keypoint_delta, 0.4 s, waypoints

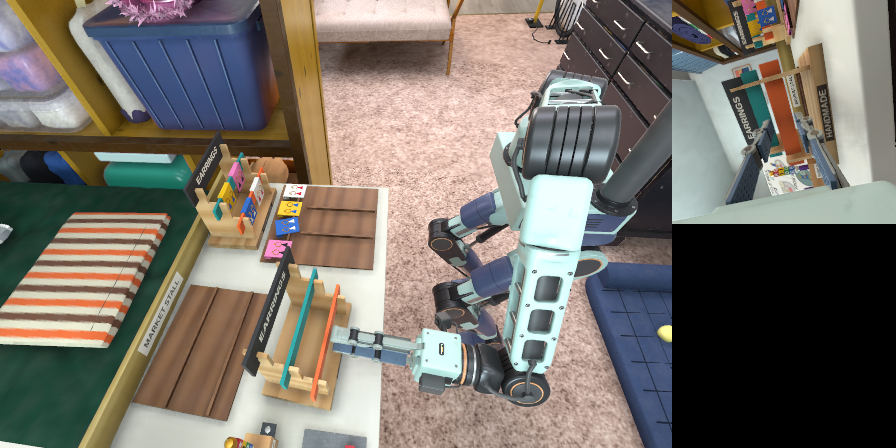R -24 566 204, -98 -1 21, -1 100 1, 39. Base. Camera 642, -5 77 63, 100 7 0

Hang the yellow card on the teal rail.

R515498497 B500500500
